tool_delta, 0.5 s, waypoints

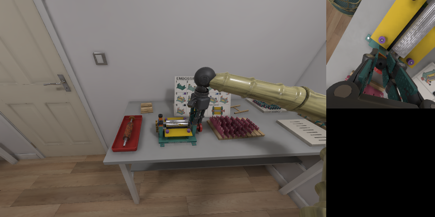R 177 377 462, 0 100 0, -39 0 92, 20. Base. Camera 511, 0 55 83, 100 0 0

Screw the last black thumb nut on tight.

R499500499500500615480 B500500500
